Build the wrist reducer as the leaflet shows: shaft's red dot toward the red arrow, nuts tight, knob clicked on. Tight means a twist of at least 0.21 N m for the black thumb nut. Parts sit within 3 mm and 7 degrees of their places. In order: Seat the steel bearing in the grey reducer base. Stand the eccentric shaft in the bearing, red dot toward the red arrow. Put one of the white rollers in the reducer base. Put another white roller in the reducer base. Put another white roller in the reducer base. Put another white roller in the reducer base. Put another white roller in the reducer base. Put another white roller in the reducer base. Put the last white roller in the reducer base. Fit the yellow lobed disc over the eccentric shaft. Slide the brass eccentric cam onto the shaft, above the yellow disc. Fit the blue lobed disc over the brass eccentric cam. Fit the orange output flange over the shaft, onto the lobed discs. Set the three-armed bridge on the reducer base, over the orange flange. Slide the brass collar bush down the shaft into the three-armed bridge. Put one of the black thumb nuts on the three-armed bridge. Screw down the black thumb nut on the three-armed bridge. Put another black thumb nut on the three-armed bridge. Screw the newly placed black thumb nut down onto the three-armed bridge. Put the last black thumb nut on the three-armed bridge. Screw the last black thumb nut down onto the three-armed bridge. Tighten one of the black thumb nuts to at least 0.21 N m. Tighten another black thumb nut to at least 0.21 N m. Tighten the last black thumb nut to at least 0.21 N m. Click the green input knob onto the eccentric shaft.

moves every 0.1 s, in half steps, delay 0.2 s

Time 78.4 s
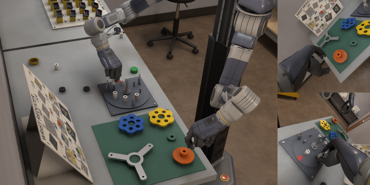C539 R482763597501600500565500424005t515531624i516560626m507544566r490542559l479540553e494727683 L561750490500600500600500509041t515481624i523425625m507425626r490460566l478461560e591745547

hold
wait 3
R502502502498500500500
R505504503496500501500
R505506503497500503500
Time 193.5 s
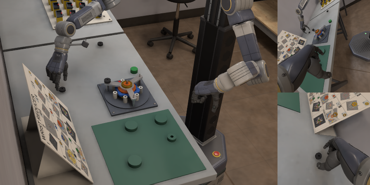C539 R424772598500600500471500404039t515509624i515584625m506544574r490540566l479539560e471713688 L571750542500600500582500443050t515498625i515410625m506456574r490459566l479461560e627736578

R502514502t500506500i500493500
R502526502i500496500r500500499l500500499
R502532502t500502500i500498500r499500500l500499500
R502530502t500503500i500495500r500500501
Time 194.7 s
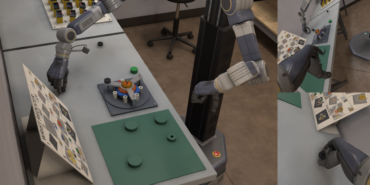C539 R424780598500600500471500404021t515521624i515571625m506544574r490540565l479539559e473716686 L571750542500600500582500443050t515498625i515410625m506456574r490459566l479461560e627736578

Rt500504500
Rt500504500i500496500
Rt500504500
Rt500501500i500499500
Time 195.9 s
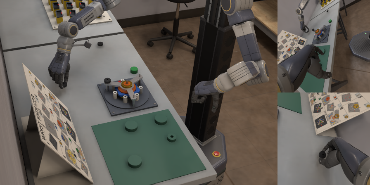C539 R428771597500600500471500404013t515527624i515566625m507544570r490540562l479540556e472714690 L571750542500600500582500443050t515498625i515410625m506456574r490459566l479461560e627736578

R602480472
R604484469500502500500m500500497r500501497l500501498e504504489
R604484469e504502481
R602482472500502498500m500500497l500501498e507504474
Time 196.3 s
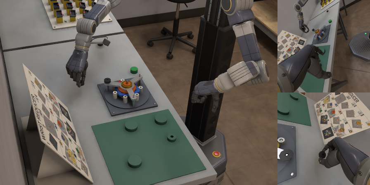C539 R450764590499600500470500405013t515527624i515566625m507544566r490540559l479540553e472715692 L571750542500600500582500443050t515498625i515410625m506456574r490459566l479461560e627736578

R602484472m500501498r499501499e509506467
R604484471500502500500e510504459
R604484471500502500500
R602482472r500502499l500501500
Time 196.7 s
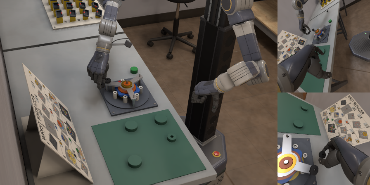C539 R472761583500600500469500405013t515527624i515566625m507545563r490541557l478541551e473716687 L571750542500600500582500443050t515498625i515410625m506456574r490459566l479461560e627736578

R600482472500502500500 L500498502
R598484473e520494440
R577496479e518496451
R547514490e515504474
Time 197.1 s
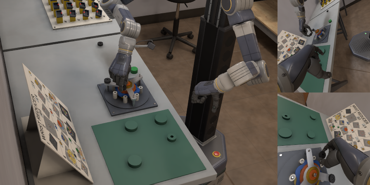C539 R495757576500600500467500406013t515527624i515566625m507545563r490543556l478542551e477717676 L571750542500600500582500443050t515498625i515410625m506456574r490459566l479461560e627736578

R520520498
R506510501
hold
hold
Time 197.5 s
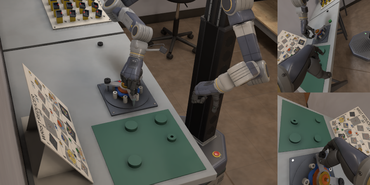C539 R504760573499600500467500406013t515527624i515566625m507545563r490543556l478542551e480717670 L571750542500600500582500443050t515498625i515410625m506456574r490459566l479461560e627736578

hold
R498500502
R498502502
R500504502
R500506502
R500508502
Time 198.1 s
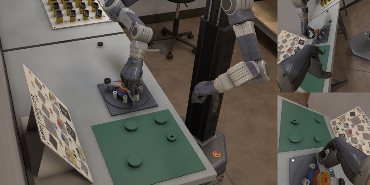C539 R504760573500600500467500406013t515527624i515566625m507545563r490543556l478542551e480717670 L571750542500600500582500443050t515498625i515410625m506456574r490459566l479461560e627736578

R501508504
R501508504
R498508502
R500506502
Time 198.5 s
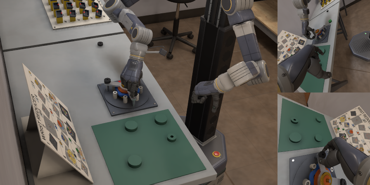C539 R504762573500600500467500405013t515527624i515566625m507545563r490543556l478542551e480718670 L571750542500600500582500443050t515498625i515410625m506456574r490459566l479461560e627736578

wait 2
Rt500507499i501492498
Rt500502499i500497499
Rt500499500i500501500
Rt500498500i500502500
Rt500497500i500503500
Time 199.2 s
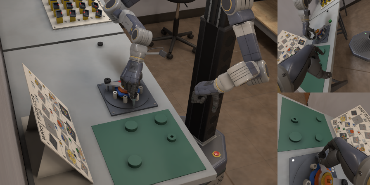C539 R504763572500600500467500406015t515526624i515567625m507545563r490543556l478542551e481719670 L571750542500600500582500443050t515498625i515410625m506456574r490459566l479461560e627736578

Rt500496500i500504500
Rt500488500i500512500m500499505r500498504l501498503
Rt500486500i500514500m500499506r500499504l500499503
Rm500500506r500498507l500499504
Rt500495500m499500506l500499502
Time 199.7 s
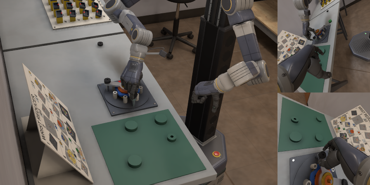C539 R504763572500600500467500405028t515517624i515577625m507544566r490542558l478541553e481719670 L571750542500600500582500443050t515498625i515410625m506456574r490459566l479461560e627736578

Rm499500505r500500503l500500502
Rr500500502l501498503
R501498506r500500502
R503498516m500500501l501499503
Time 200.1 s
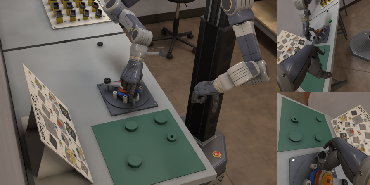C539 R504763572500600500467500406039t515509624i515584625m506544573r490541564l478540556e481719670 L571750542500600500582500443050t515498625i515410625m506456574r490459566l479461560e627736578

R505498525r500500501
R508498527r500500501
R505498525
R493498526
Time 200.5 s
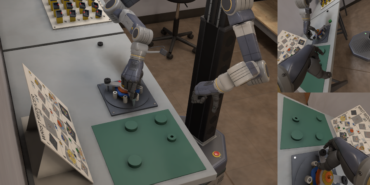C539 R505763576500600499467499406039t515509624i515584625m506544574r490540566l479539559e481720672 L571750542500600500582500443050t515498625i515410625m506456574r490459566l479461560e627736578

R482500529
R489500533i500493500e491502526
R506498536i500491501e494502522
R524498526i501490501
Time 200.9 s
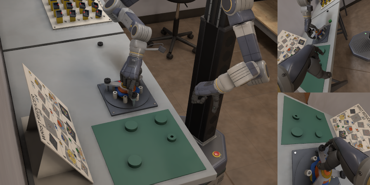C539 R503763581500600499467499406043t515509624i514590625m506544574r490540566l479539560e480722677 L571750542500600500582500443050t515498625i515410625m506456574r490459566l479461560e627736578

R539500512502500498500i502490501
R546500494i503492500
R548502477i504495500
R525502466i503503500
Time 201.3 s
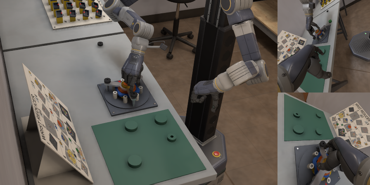C539 R506763585499600500464500407037t515509624i513580625m506544574r490540566l479539560e480723680 L570750543500600500582500443050t515498625i515410625m506456574r490459566l479461560e627736578

R497500466i501507501
R475500481i500508500
R463500498i499507500
R458498513i498507500e486494519
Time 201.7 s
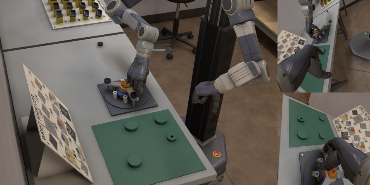C539 R510763578500600500467501406036t515510624i517579626m506544574r490540566l479539560e482722673 L571750542499600500582501443050t515498625i515410625m506456574r490459566l479461560e627736578

R461498527i498502500e484496528
R485498536i498496500
R506500536i497493500
R526500525i498491500
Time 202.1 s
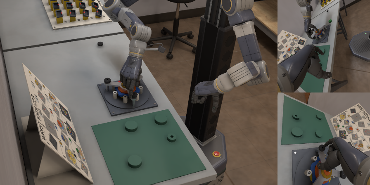C539 R503763581500600500467500406043t515509624i517591625m506544574r490540566l479539560e479721677 L571750542500600500582500443050t515498625i515410625m506456574r490459566l479461560e627736578

R539500512i500490500
R546500494i502490501
R551500479i503492501
R546500468
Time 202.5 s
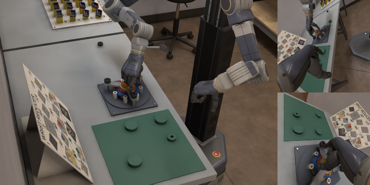C539 R505763585499600500464500407040t515509624i512586625m506544574r490540566l479539560e480723680 L570750542500600500582500443050t515498625i515410625m506456574r490459566l479461560e627736578

R539502463i503497500
R528502467i503501500
R516502478i503505501e493488497
R509502494i504506501e490492512
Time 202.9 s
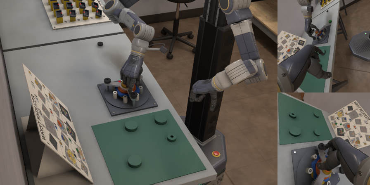C539 R503763581498600500461500408035t515509624i514575625m506543574r490540566l479539560e481722675 L569749543500600499582500443050t515498625i515410625m506456574r490459566l479461560e627736578

R496502517i505498501e489500527
R497500533
R508500539i502494500
R523502530i501489500
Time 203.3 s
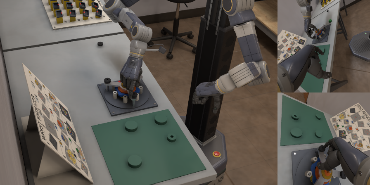C539 R504763580500600500466500406042t515509624i516590626m506544574r490540566l479539560e480721677 L572750541499600500582501443050t515498625i515410625m506456574r490459566l479461560e628736578

R542502515i502485500
R552500495i503486500
R551498479i505490501
R544500468
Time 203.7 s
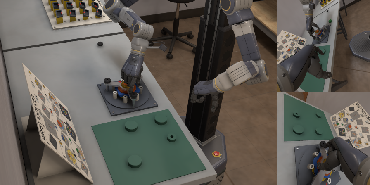C539 R505764585499600500464500407040t515509624i512586624m506544574r490540566l479539560e480723680 L570750542500600500582500443050t515498625i515410625m506456574r490459566l479461560e627736578

R535500462
R486502472i502510501
R465502489i501512501e487488505
R457500511i499510500e484492520
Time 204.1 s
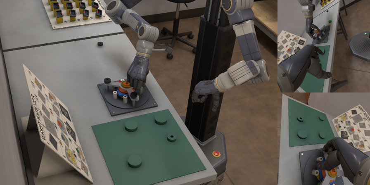C539 R511763579500600500466500406034t515509624i518573625m506544574r490540566l479539560e482723674 L572750542499600500582500443050t515498625i515410625m506456574r490459566l479461560e627736578

R457500530i497510500e486500532
R477500538i495501500
R506500538i496495500
R528500525i498492500
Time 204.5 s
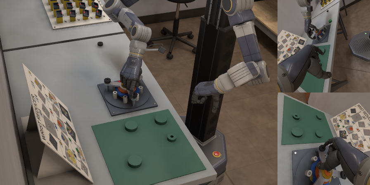C539 R503764580500600500467500406043t515510624i518592625m506544574r490540566l479539560e480721677 L571750542500600500582500443050t515498625i515410625m506456574r490459566l479461560e627736578

R541500512i500490500
R548498494i502490501
R551500481i504490501
R547500470i504491501
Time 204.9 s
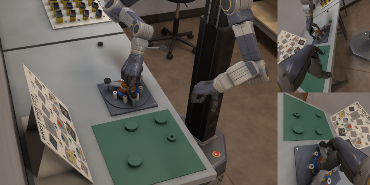C539 R505764585499600500464500407042t515509624i512589624m506544574r490540566l479539560e480723680 L570750542500600500582500443050t515498625i515410625m506456574r490459566l479461560e627736578

R539502463i505494500
R528502467
R518504478i504504501e493488495
R509502494i505503501
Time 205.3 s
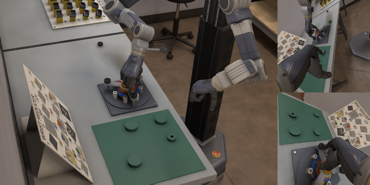C539 R503763581498600500461500408035t515509624i513576625m506543574r490540566l479539560e482723675 L569749543500600499582500443050t515498625i515410625m506456574r490459566l479461560e627736578

R494500520
R495500536
R506500540i501492500
R525500531i501487500
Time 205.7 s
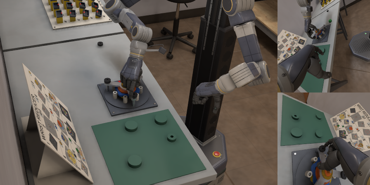C539 R504764580500600500466500406042t515510624i517591625m506544574r490540566l479539560e480722677 L572750541499600500582501443050t515498625i515410625m506456574r490459566l479461560e628736578

R544500515i502485501
R550500493500496500500i502488500
R551500479
R528500467i503502501
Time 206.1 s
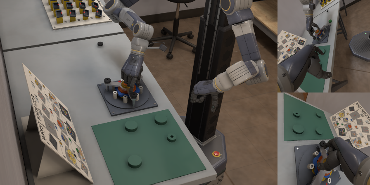C539 R505764585499600500464500407038t515509624i513581625m506544574r490540566l479539560e481724680 L570750543500600500582500443050t515498625i515410625m506456574r490459566l479461560e627736578

R497500468i500505501e496484474
R476498483i498507500
R465498499i498507500
R458498515i498508500
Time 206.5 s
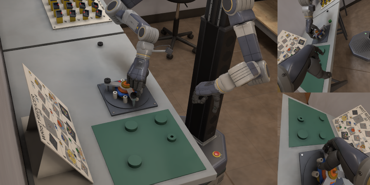C539 R510764578500600500467500406036t515510624i518577626m506544574r490540566l479539560e482722673 L571750542499600500582500443050t515498625i515410625m506456574r490459566l479461560e627736578

R459498527i496503499
R483500536i496496499
R504498538i497493500
R510488535i499494500
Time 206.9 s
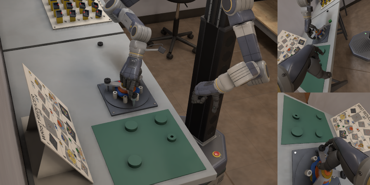C539 R503764581500600500467500406042t515509624i515590625m506544574r490540566l479539560e480722677 L571750542500600500582500443050t515498625i515410625m506456574r490459566l479461560e627736578

R508478529i501493501
R504484518
Ri501500500
Ri501501500
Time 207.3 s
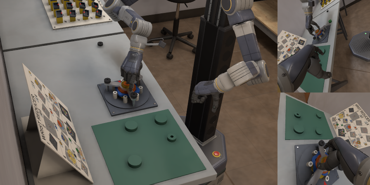C539 R504761587500600500467500406039t515509624i514583625m506544574r490540566l479539560e480724683 L571750542500600500582500443050t515498625i515410625m506456574r490459566l479461560e627736578

R498498502
hold
hold
R502508502e498498500
R502518500
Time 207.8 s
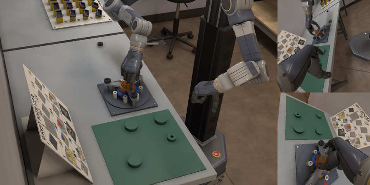C539 R504761587500600500467500406039t515510624i515584625m506544574r490540566l479539560e480724683 L571750542500600500582500443050t515498625i515410625m506456574r490459566l479461560e627736578

R504512491
R509502484
R515498486
R527500492i501504500
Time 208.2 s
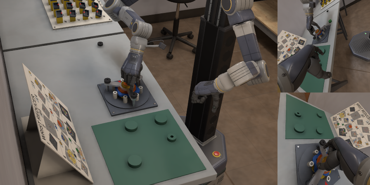C539 R505763586500600500467500406039t515510624i515584625m506544574r490540566l479539560e480724682 L571750542500600500582500443050t515498625i515410625m506456574r490459566l479461560e627736578

R535500490i502507500
R535500482i502510500
R522500477i502512501
R505502474i502514500
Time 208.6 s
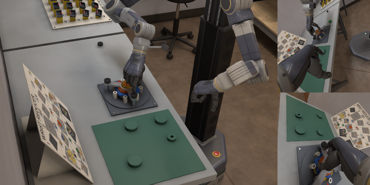C539 R508763585500600500466500406035t515510624i514576625m506544574r490540566l479539560e481724679 L570750543500600500582500443050t515498625i515410625m506456574r490459566l479461560e627736578

R491500479i501514500
R481498488i499511499
R477498497i499504500
R474498504i498499500e489492506
